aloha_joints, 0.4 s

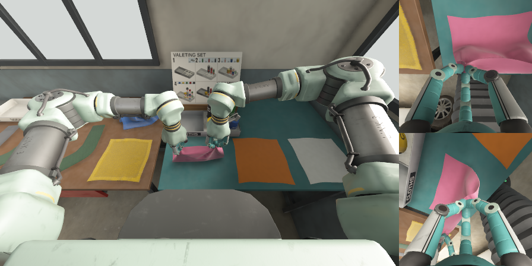R joints 99 23 -108 111 -113 87 59, 439 -70 173, 0 0 -100, -100 -3 0, 0, tips 0 -4 147, 5 3 144, -10 7 147. L joints 85 29 -93 116 -130 105 -5, 422 95 157, 0 0 -100, 52 -85 0, 2, tips 0 7 147, 11 -6 147, -6 -4 146. Torso joints 439. Base. Head 0 50. Camera 104 0 650, 64 0 -77, 0 -100 0
[1.487, 0.512, -1.629, 2.026, -2.265, 1.834, -0.084, 0.01, 0.000, 0.007, 0.147, 0.011, -0.006, 0.147, -0.006, -0.004, 0.146, 1.727, 0.406, -1.888, 1.932, -1.970, 1.523, 1.024, 0.00, 0.000, -0.004, 0.147, 0.005, 0.003, 0.144, -0.010, 0.007, 0.147, 0.439, 0.000, 0.000, 0.000, -0.001, 0.871]

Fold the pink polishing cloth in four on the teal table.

[1.417, 0.520, -1.663, 2.132, -2.348, 1.816, 0.029, 0.20, 0.000, -0.018, 0.130, -0.021, 0.012, 0.122, 0.022, 0.013, 0.122, 1.669, 0.410, -1.912, 2.043, -2.063, 1.496, 1.163, 0.19, 0.000, 0.020, 0.130, -0.019, -0.011, 0.124, 0.019, -0.012, 0.123, 0.439, 0.000, 0.000, 0.000, -0.002, 0.871]
